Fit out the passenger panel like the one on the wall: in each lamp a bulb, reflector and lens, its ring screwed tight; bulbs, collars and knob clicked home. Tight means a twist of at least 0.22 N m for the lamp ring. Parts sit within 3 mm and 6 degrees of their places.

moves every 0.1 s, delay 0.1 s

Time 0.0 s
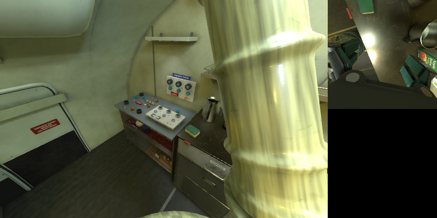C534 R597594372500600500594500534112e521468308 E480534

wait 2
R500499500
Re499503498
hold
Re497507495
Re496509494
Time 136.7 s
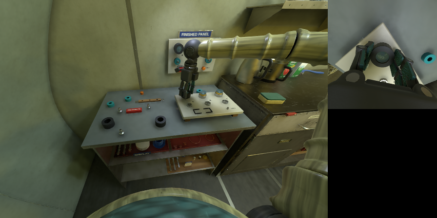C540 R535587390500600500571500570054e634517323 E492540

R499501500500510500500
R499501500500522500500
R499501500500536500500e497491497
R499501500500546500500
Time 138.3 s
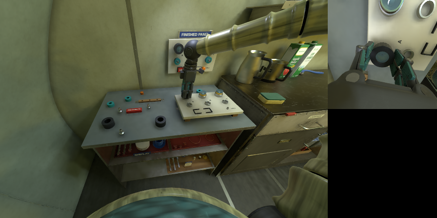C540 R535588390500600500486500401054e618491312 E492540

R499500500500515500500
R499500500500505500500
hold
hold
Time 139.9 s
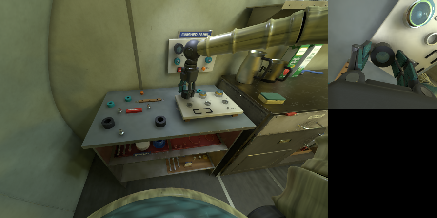C540 R535588390500600500560500420066e625500316 E492540

R499500500500446500500
R500500500500447500500e511521509
R500500500500447500500
R500500500500446500500e509519507
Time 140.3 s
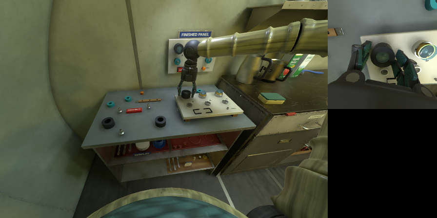C540 R535588390500600500599500487066e630509320 E492540

R499500500500446500500
R499500499500447500500e507517506
R500500499500447500500
R500500500500446500500e506516506
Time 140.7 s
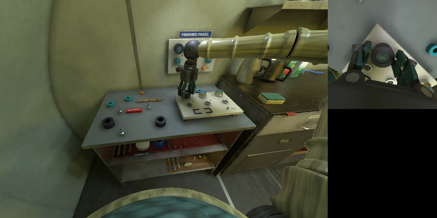C540 R535588390500600499572500570066e634517323 E492540

R500500500500446500500
R499501500500446501500e505515505
R499500499500446501500
R500500500500447500500e504514505
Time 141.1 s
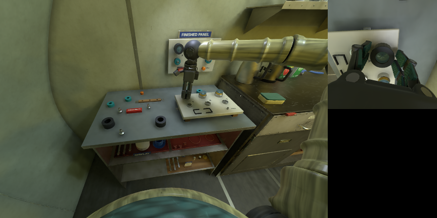C540 R535588390500600499499501600066e636524325 E492540

R499499500501447500500
R500500500500446500500e504514505
R500500499500446500500
R500501500500447500500e503512504
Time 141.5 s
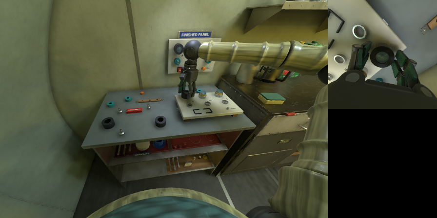C540 R535588390500600499435501576066e637528327 E492540

R499500500500447500500
R499500500500446500500e502512504
R500500500500447500500
R500500500500448501500e502511503
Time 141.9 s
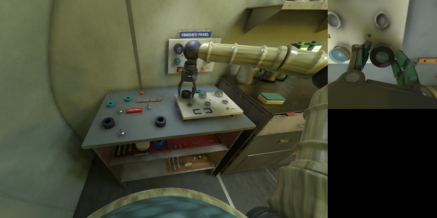C540 R535588390501600500400501496066e638534329 E492540

R499499500500453501500
R499500499500463500500e501508503
R500499499500475500500
R500500500500489500500
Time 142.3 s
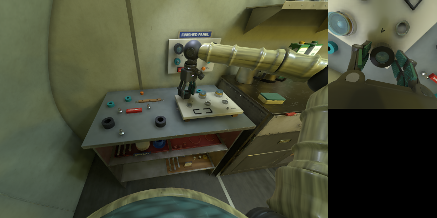C540 R535588390500600499418500443066e639537330 E492540

hold
R499500500500500500500
R499499499500500500485
hold
